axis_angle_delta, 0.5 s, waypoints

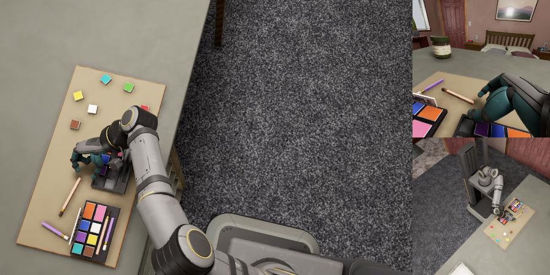R 556 -171 52, 10 63 -77, 99 -15 0, 19, tips 13 17 105, 13 61 106, 6 37 61. Base. Camera 241 -71 1048, 5 -24 -97, -97 -22 1

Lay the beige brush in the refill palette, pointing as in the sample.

position: 2.8 5.0 -1.9; rotation: 0.17 -0.01 -0.99 8.3; gripper: 1.9; thumb: -0.1 0.1 0.0; index: 0.0 0.0 0.0; middle: -0.1 0.0 0.1
base: 0.0 0.0 0.0
